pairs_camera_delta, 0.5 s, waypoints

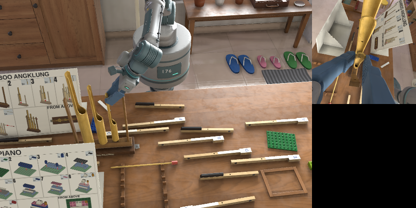R -177 -32 1264, -60 55 58, -1 -73 68, 24. Base. Camera 1959, -1 -69 -73

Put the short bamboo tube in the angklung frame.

position x=+0 y=+9 z=+9 rotation rx=+0.0 ry=+0.0 rz=+0.0 grip=-24 | base forward=+0 left=+0 turn_left=+0.0
